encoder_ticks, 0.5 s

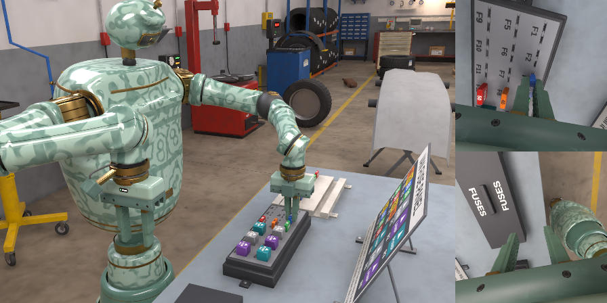R joints 111 84 -97 124 -124 117 -93, 355 -383 222, -1 0 -100, -100 -7 1, 40. L joints 84 20 -92 82 110 -100 4, 510 80 75, 0 1 -100, 100 1 0, 7. Torso joints 359. Base. Camera 819 -911 618, -43 84 -32, 90 45 -3
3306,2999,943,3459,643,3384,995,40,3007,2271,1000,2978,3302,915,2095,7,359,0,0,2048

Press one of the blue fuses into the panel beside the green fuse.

3306,2996,943,3455,643,3384,994,40,2989,2265,998,2963,3283,929,2081,0,358,0,0,2048
